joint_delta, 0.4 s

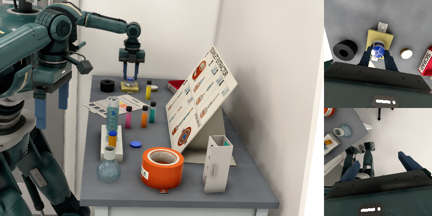R joints 122 83 -86 138 -59 111 -119, 249 -302 1108, -1 -1 -100, 0 -100 1, 110. L joints 94 118 -102 105 86 -82 95, 211 596 907, 0 0 -100, 95 31 0, 36. Torso joints 396. Base. Camera 639 -1169 1539, -14 91 -39, 98 19 10

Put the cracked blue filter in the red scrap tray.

R499500499501499499500500 L523479531484506447440497 B500500500
